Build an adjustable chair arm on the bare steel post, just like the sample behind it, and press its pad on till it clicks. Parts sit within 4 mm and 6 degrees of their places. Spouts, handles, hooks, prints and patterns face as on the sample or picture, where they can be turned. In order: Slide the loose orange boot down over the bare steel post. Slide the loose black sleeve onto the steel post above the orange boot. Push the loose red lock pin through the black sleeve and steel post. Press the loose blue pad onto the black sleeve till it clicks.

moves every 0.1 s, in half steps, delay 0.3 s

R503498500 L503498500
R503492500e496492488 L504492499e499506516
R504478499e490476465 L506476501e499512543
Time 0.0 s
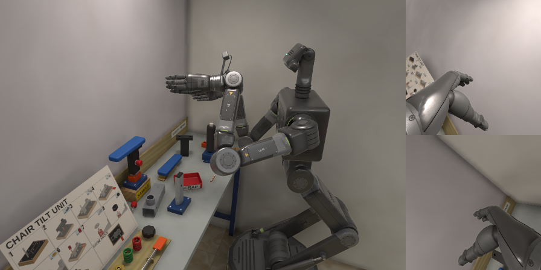C526 R494620630407508464468531590096t515488623i521606624m504606625r487607622l472604602e568683607 L478575528433520572574513566096t515512623i521394624m504394625r487393622l472396602e522631462

R504458499e487454451 L506458501e500506564
R503446500e485438449 L504446499e504494571
R503438500e483430453 L504440499e504482571
R503442500e485432459 L503442500e507478564
R502448499e492438464 L500450500e508476556
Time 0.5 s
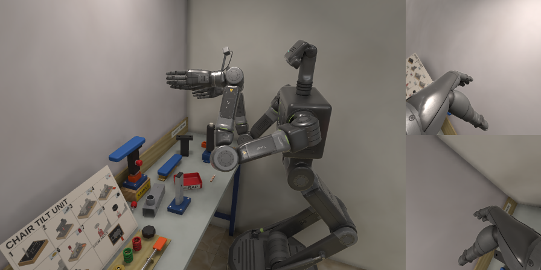C526 R494615630407508464468531590096t515488623i521606624m504606625r487607622l472604602e566678602 L479570528433520572575513565096t515512623i521394624m504394625r487393622l472396602e522632469

R500456500e498444467 L500456500e511478549
R500458500e500444466 L500458500e513480555
R503464500e505448462 L501464502e518486559
R502478499e502462462 L501480502e516498560
R503494500e500482473 Le512506543
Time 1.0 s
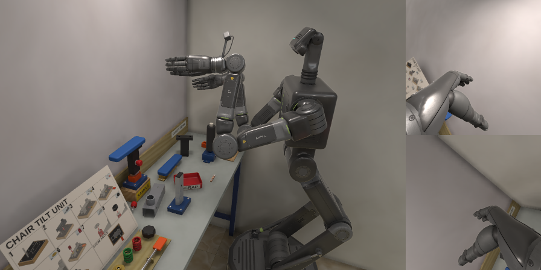C526 R494602630407508464468531590096t515488623i521606624m504606625r487607622l472604602e563662592 L479557528433520572575513566096t515512623i521394624m504394625r487393622l472396602e524626485

hold
hold
hold
hold
hold
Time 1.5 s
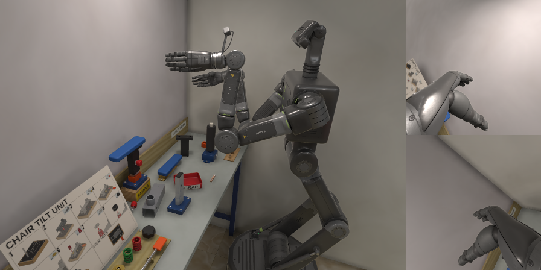C526 R494599630407508464468531590096t515488623i521606624m504606625r487607622l472604602e564654585 L478554528433520572574512566096t515512623i521394624m504394625r487393622l472396602e527625496

Re508512524
Re515520546
Re518520549
hold
hold
hold
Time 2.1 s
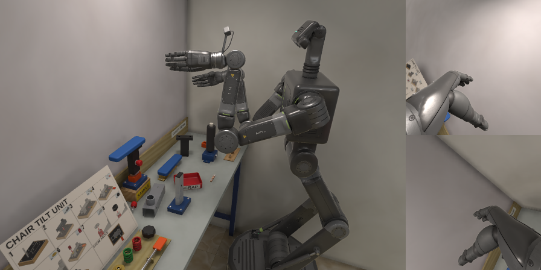C526 R494598630407508464468531590096t515488623i521606624m504606625r487607622l472604602e565656589 L478554528433520572574512566096t515512623i521394624m504394625r487393622l472396602e527625496

hold
B500505499
B501515497
B501527494
B502538492
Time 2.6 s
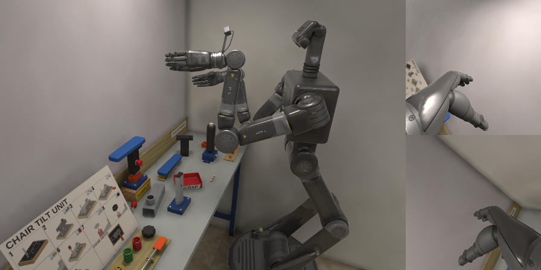C526 R494599630407508464468531590096t515488623i521606624m504606625r487607622l472604602e566657593 L478554528433520572574513566096t515512623i521394624m504394625r487393622l472396602e527625496

B502547490
B502554489
B502559487
B503561487
B503561487
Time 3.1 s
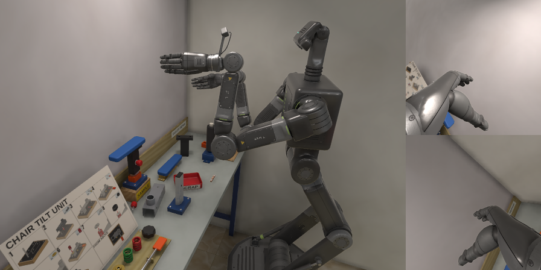C526 R493598618406508466470531590096t515488623i521606624m504606625r487607622l472604602e564657578 L475554516435520573576513564096t515512623i521394624m504394625r487393622l472396602e523625482

B503557488
B503553489
B502546490
B501537492
B501526494
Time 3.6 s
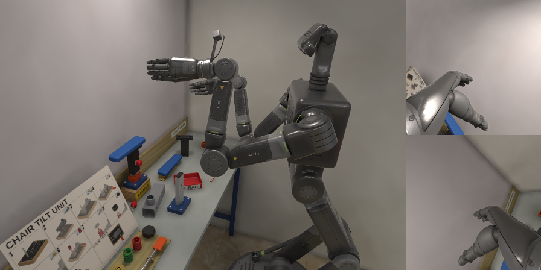C526 R491598592405508471475531592096t515488623i521606624m504606625r487607622l472604602e560657549 L468554491438520576579512560096t515512623i521394624m504394625r487393622l472396602e515625456

B501515497
hold
hold
hold
hold
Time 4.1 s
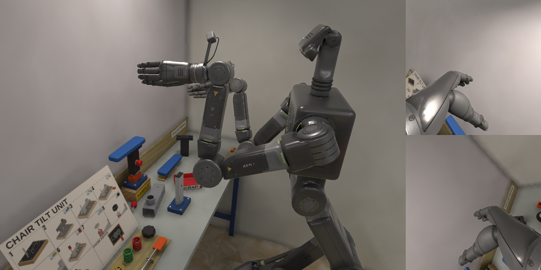C526 R489598577404508473477531592096t515488623i521606624m504606625r487607622l472604602e557657534 L464554476441520578580512558096t515512623i521394624m504394625r487393622l472396602e509625441

hold
hold
hold
hold
hold
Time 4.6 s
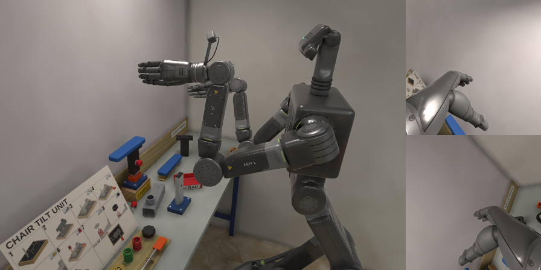C526 R489598578404508473477531592096t515488623i521606624m504606625r487607622l472604602e557657534 L464554478440520578580513558096t515512623i521394624m504394625r487393622l472396602e509625441

hold
Rr500499500
Ri501500500m501500500r500482501l500495503
Ri502500500r501452490l503467506
Ri502500500m502500500r502438461l507440489
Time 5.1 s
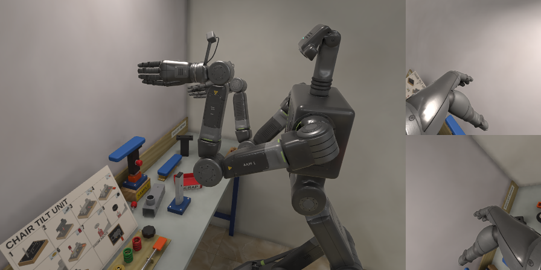C526 R489598578404508473477531592096t515488623i521606624m504606625r487607622l472604602e557657533 L464554477440520578580513558096t515512623i521394624m504394625r487393622l472396602e509625441

Rr502458450l507444459
Rr501485463l502473455
Rr501499482l501496474
Rl500501493
R503500500t500502501i500495501m500498500r500500495l501500495
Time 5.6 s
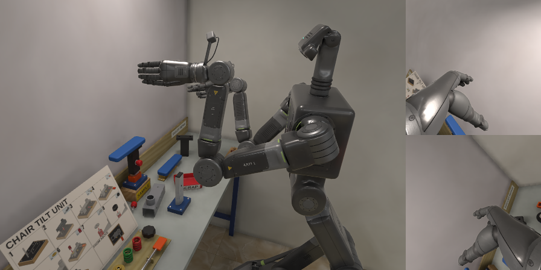C526 R489598578404508473477531592096t515488623i523606624m506606625r489540578l479538578e557657533 L464554477440520578580513558096t515512623i521394624m504394625r487393622l472396602e509625441

R508512519504494495500t500505501i500492501m500495500e518512546
R516530540508488487500t500504501m500495500e541522598
R523550567512480479500t500506501m500495500e571526643
R530562582514476475500t500502501m500499500e596518658
R534568591516474474500t500508501i500497500m500497500r500500499e605504646
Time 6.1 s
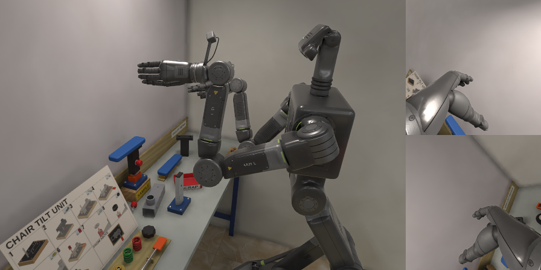C526 R490600580405511471476530592095t515491624i523599625m506603625r490540566l479539560e558658536 L464554477440520578580512558096t515512623i521394624m504394625r487393622l472396602e509625441

R535568590519474474500t500501500i501500500m500498500r500500501e592494614
R533566587520472476500t500503500i500498500m500497500r501500500e570486580
R531566584521472475500t500498499i500502500m500499500r500500501
R530570582522474476500i500501500
R528574581524474478500
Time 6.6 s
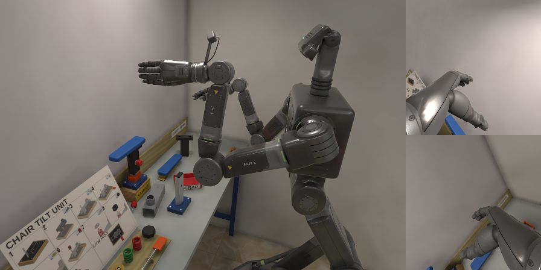C526 R497617600417535456462524589085t515497625i524596625m506598625r490540566l479539559e580661570 L464553478440520578580513558096t515512623i521394624m504394625r487393622l472396602e509625441

R527578575525474480500
R525580569525474480500
R520586559526476481500
R519592553529474482500
R517598547530474483500
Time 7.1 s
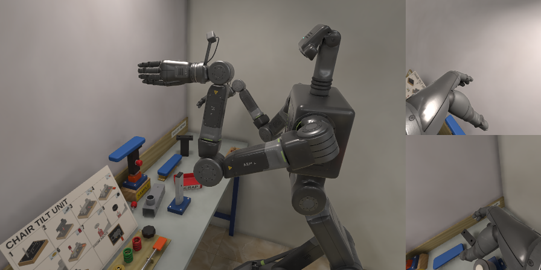C526 R505637621438558448446517582086t515496624i524597625m506598625r490540566l479539559e593656584 L464554478440520578580513558096t515512623i521394624m504394625r487393622l472396602e509625441

R516602543531474485500
R514606537529476486500
R512606533529476489500
R511602529525480490500
R509596523521482492500
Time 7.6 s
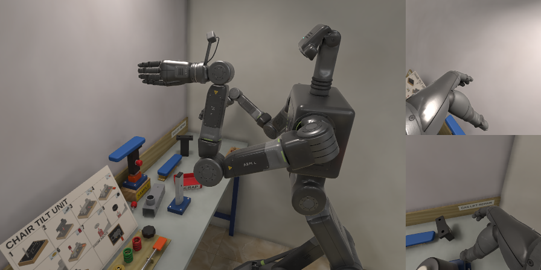C526 R510663634459578453430507571086t515496624i524597625m506598625r490540566l479539559e599652589 L464554478440520578580513558096t515512623i521394624m504394625r487393622l472396602e509625441

R508574514515488497500
R504554505509494499500
R503528500
hold
hold
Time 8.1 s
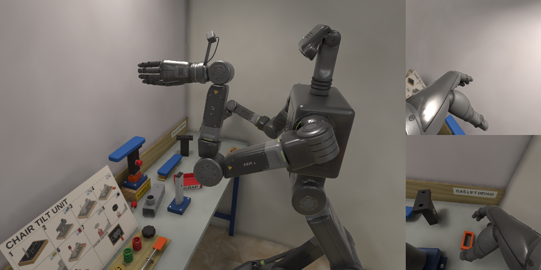C526 R512686641471588461420500560086t515496624i524597625m506598625r490540566l479539559e599652590 L464554478440520578580513558096t515512623i521394624m504394625r487393622l472396602e509625441

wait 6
R502494496
hold
hold
hold
R500512497t500505500i500495500m500495500
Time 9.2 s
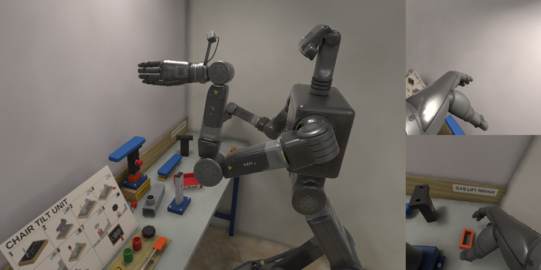C526 R512689641472588462420500560086t515496624i524597625m506598625r490540566l479539559e599653589 L464554478440520578580513558096t515512623i521394624m504394625r487393622l472396602e509625441

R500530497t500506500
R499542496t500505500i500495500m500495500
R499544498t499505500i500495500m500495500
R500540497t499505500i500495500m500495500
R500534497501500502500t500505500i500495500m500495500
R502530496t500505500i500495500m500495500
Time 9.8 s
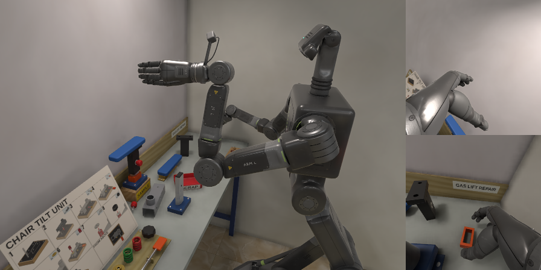C526 R512694640472588462420500560076t516502624i524592625m506593625r490540566l479539559e598653588 L464554478440520578580513558096t515512623i521394624m504394625r487393622l472396602e509625441

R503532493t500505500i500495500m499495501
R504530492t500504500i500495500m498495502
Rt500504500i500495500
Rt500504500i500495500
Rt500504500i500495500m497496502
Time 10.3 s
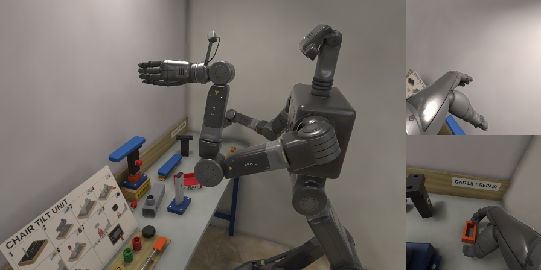C526 R511699641469588464421496561061t515509624i523584625m509586623r490540566l479539559e597654587 L464553477440520578580513558096t515512623i521394624m504394625r487393622l472396602e509625441

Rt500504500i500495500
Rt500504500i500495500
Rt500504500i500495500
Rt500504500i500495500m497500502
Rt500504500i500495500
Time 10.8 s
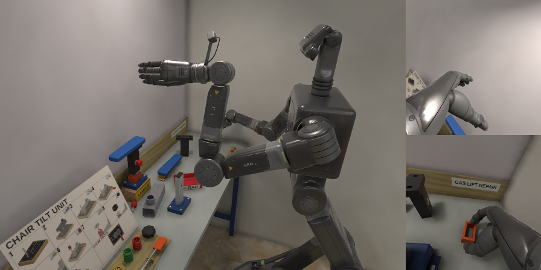C526 R511699641468588465421495561051t515515624i523576625m509585623r490540566l479539559e597654587 L464553477440520578580513558096t515512623i521394624m504394625r487393622l472396602e509625441

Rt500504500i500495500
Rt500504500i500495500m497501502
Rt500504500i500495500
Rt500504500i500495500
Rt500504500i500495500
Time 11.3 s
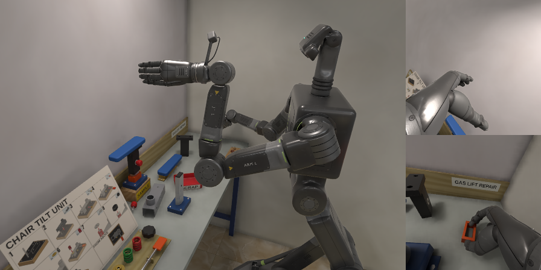C526 R511699641468588465421495561042t515520624i523569625m509586623r490540566l479539559e597654587 L464553477440520578580513558096t515512623i521394624m504394625r487393622l472396602e509625441

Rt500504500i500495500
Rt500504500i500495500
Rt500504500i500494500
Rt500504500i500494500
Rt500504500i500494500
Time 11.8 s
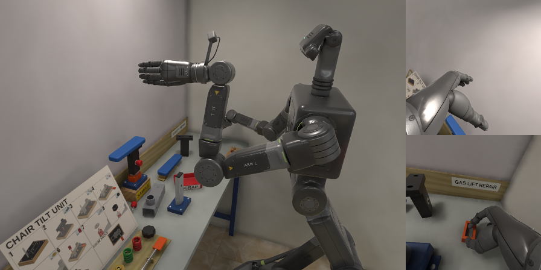C526 R511699641468588465421495561031t515527624i524560626m509586623r490540566l479539559e597654586 L464553477440520578580513558096t515512623i521394624m504394625r487393622l472396602e509625441

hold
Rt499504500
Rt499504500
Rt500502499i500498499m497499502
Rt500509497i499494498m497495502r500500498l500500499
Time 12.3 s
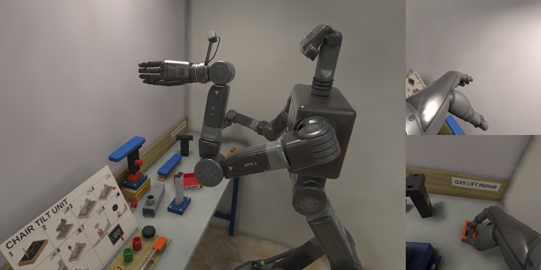C526 R511699641468588465421495561022t516532624i524552626m509586623r490540566l479539559e597654586 L464553477440520578580513558096t515512623i521394624m504394625r487393622l472396602e509625441

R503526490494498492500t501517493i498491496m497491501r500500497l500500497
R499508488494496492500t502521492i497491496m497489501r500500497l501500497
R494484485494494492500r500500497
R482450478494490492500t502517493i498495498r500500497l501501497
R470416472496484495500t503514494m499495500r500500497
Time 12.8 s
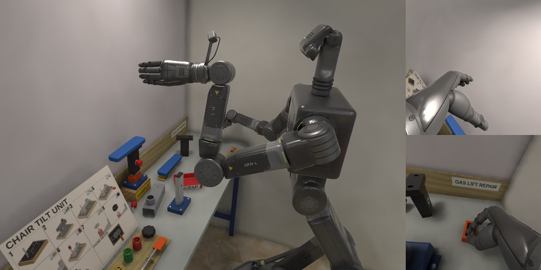C526 R512699641468588465420496560015t515535624i523545623m509586623r490540564l479539557e597654587 L464553477440520578580513558096t515512623i521394624m504394625r487393622l472396602e509625441

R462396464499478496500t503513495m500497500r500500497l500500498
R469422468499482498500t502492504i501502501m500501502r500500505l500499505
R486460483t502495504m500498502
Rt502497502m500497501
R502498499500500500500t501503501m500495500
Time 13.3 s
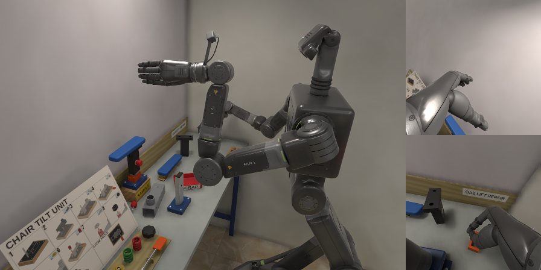C526 R505684635477589460413501550002t513544621i523548625m506574624r490540560l479539554e595651590 L464553478440520578580513558096t515512623i521394624m504394625r487393622l472396602e509625441

Rt500504500m500495500
Rm500495500
Rm500495500
R510496510500506500500t501491500i500510500m500493500
R525496534501514502500t501485500i501513499m501500500
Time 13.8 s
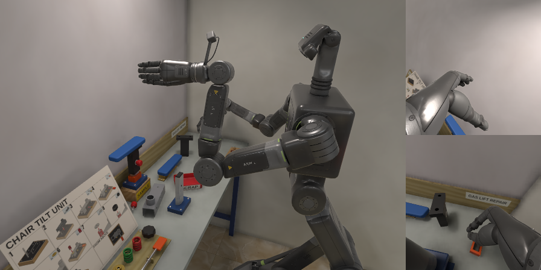C526 R505682634478588459412501548004t514541625i524551626m506569625r490540566l479539559e593650591 L464553478440520578580513558096t515512623i521394624m504394625r487393622l472396602e509625441

R538502556501522502500t500481500i500518500m500508500
R544512564501528502500t500481500i499516500m500514500
R532524548501524502500t500482500i499520500m500517500
R514534519t500482500i500520500m500517500
R502532499500504500500t500482500i500520500m500517500
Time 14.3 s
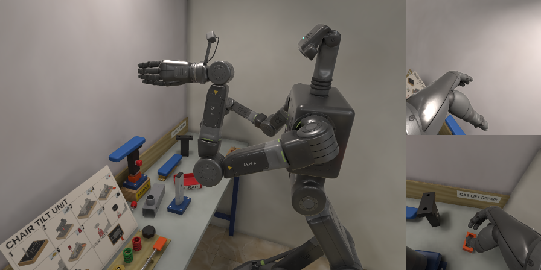C526 R509683642473588462418500557028t515525625i524566626m506570625r490540566l479539559e596649592 L464553478440520578580513558096t515512623i521394624m504394625r487393622l472396602e509625441

R498516494t500485500i500515500m500514500
Rt500491499
hold
hold
hold
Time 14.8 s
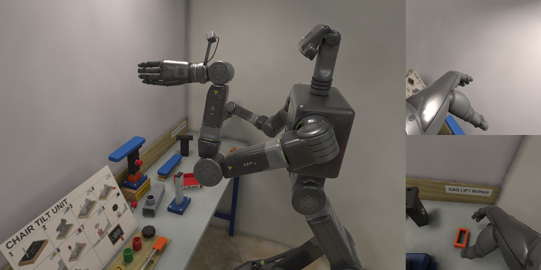C526 R512689646470588464423500564079t515500625i523594626m506594626r490540566l479539559e597651591 L464554478440520578580513558096t515512623i521394624m504394625r487393622l472396602e509625441

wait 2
R497512492t500506501i500497500m500495500
R495530489
R491542484t500505500i500497500m500495500
R491544484t500503500i500497500m500495500
R492540486t500503500m500495500
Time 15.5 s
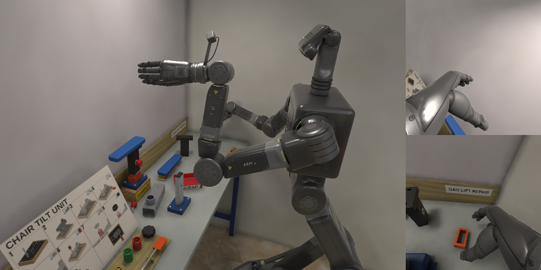C526 R512689646470588464423500564086t515496624i523597626m506597625r490540566l479539559e597651590 L464553478440520578580513558096t515512623i521394624m504394625r487393622l472396602e509625441

R495534489t500503500i500497500m500495500
R494524492t500503500i500497500m500495500
R497518492t500503500m500495500
R499510496t500503500i500497500m500495500
Rt500503500i500497500m500495500
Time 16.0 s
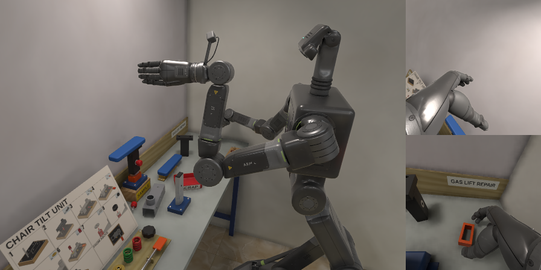C526 R509700643470588464423500564070t515504625i523591626m506588625r490540566l479539559e594653588 L464554478440520578580513558096t515512623i521394624m504394625r487393622l472396602e509625441

Rt500503500m500495500
Rt500503500i500497500m500495500
Rt500503500i500497500m500495500
Rt500498500i500497500m500499500
Ri500497500
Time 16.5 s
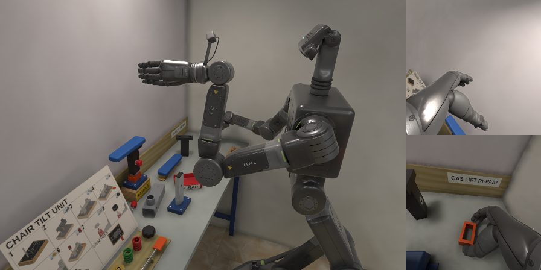C526 R509704642470588464423500564061t515508625i523587626m506581626r490540566l479539559e593653587 L464553478440520578580513558096t515512623i521394624m504394625r487393622l472396602e509625441

Ri500496500
hold
Ri500496500
Ri500495500
Ri500495500
Ri500494500
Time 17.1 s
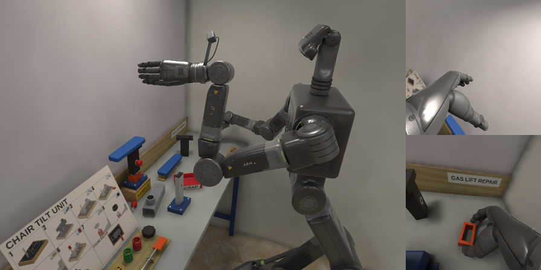C526 R509703642470588464423500564057t515507625i523580626m506578626r490540566l479539559e593653587 L464554478440520578580513558096t515512623i521394624m504394625r487393622l472396602e509625441

Ri500494500
Ri500498500m500499500
Rt501510500i500496499m500495499r500500499l500501499
Rt501519499i500493498m500491498r500500497l500500498
Rt501524497i499489497m500490497l501500497
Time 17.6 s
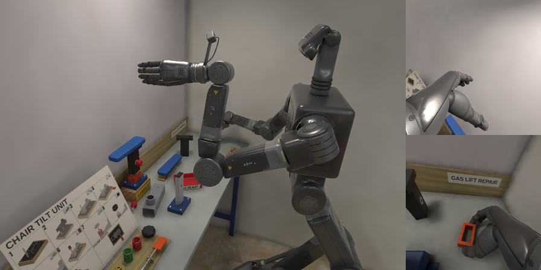C526 R509703642470588464423500564055t515506625i523573626m506578626r490540566l479539559e593653587 L464554478440520578580513558096t515512623i521394624m504394625r487393622l472396602e509625441

Rt501522497r500500497l501501497
Rt501523497i499487497m500489497r500500497l501501497
Rt502523497r500500497
Rr500500497l500500498
hold
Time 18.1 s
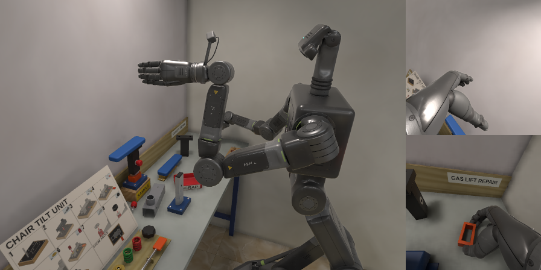C526 R509704642470588464423500564050t515509624i524573625m506575625r490540562l479540556e593653587 L464554478440520578580513558096t515512623i521394624m504394625r487393622l472396602e509625441

Rm499489497r500501497l500500498
R500492497
R497472492500498500500
R491446487500494500500r499501499l500501499
R479422478500488500500
R468406469500482500500
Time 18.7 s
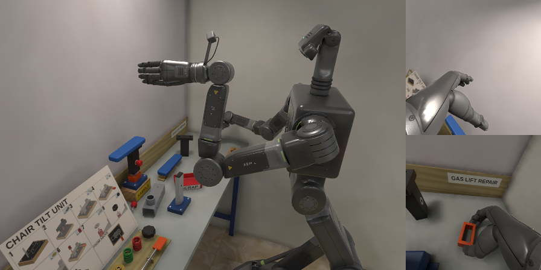C526 R509703642470588464423500564050t515509624i524573625m506575625r490541558l479540552e593653587 L464554478440520578580513558096t515512623i521394624m504394625r487393622l472396602e509625441

R459398460500476500500r500501499l500501499
R453398455500472500500
R449402450500470500500
R447402447500470500500
R447404444500470500500
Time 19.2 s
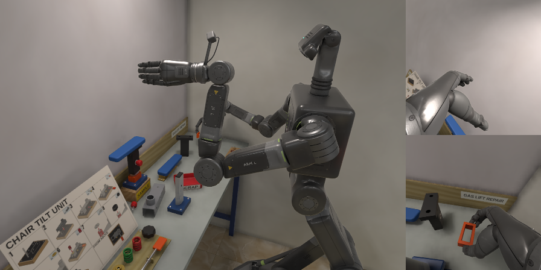C526 R501683635475588460415500553050t515509624i524573625m506575625r490542556l478541551e592650590 L464553478440520578580513558096t515512623i521394624m504394625r487393622l472396602e509625441

R446406443500468500500
R446412435498466501500
R446418425498466501500
R448426417500466500500
R450434410500464500500
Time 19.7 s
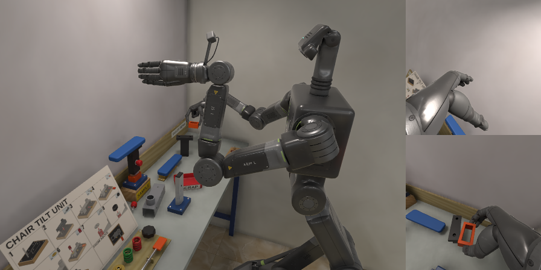C526 R488660622487589456404500528050t515509624i524573625m506575625r490542556l478542551e579641594 L464554478440520578580513558096t515512623i521394624m504394625r487393622l472396602e509625441

R454442402500464500500
R458454397500464500500
R461462390500466500500
R463472386498466501500
R468480383498466501500t503523497i498487497r500501500
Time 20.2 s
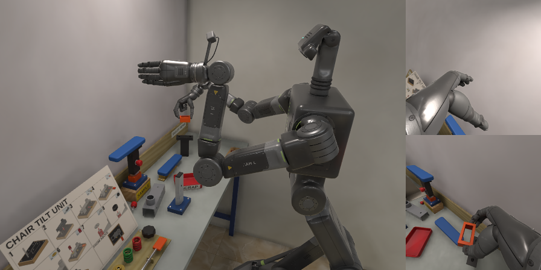C526 R476644601501589454400501498050t515509624i524573625m506575625r490542556l478542551e563631591 L464554478440520578580513558096t515512623i521394624m504394625r487393622l472396602e509625441

R472488382500468500500
R476494382500468500500
R478498380500468500500
R481500381500468500500
R485502380500468500500
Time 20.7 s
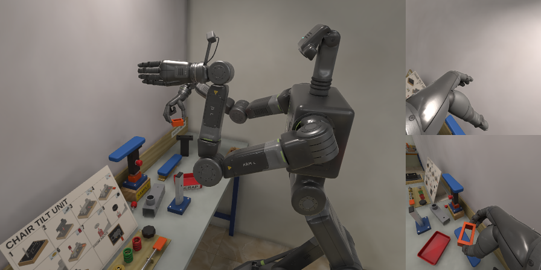C526 R468639573515589456405501470050t516509625i524573625m506575625r490543556l478542551e551628582 L464554478440520578580513558096t515512623i521394624m504394625r487393622l472396602e509625441

R492506380500468500500
R497506376500468500500e473492455
R504508379500468500500e479488471
R512514383500468500500e485488479
R523520385498468501500e488500469
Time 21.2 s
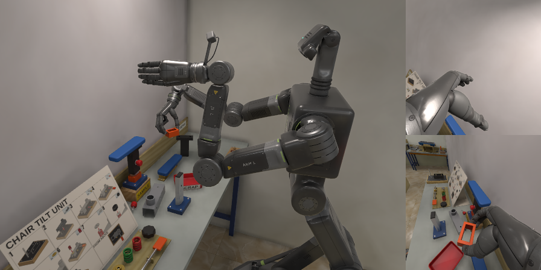C526 R464640543527589462417501444050t516509625i524573625m506574625r490543556l478542551e542627569 L464554478440520578580513558096t515512623i521394624m504394625r487393622l472396602e509625441

R531522386498468501500t500523497e490510458
R535528388500470500500e492512461
R539534393500470500500e494514460
R538540406500474500500e495518459
R533544419497478500500
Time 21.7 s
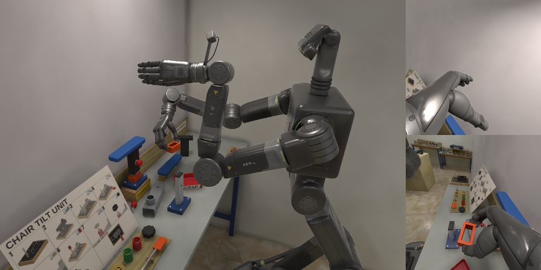C526 R469645515536589471436501423050t516509625i524573625m506575625r490543556l478542551e538626561 L464554477440520578580513558096t515512623i521394624m504394625r487393622l472396602e509625441

R523544446499484498500
R513538471500492500500
R506524491
hold
hold
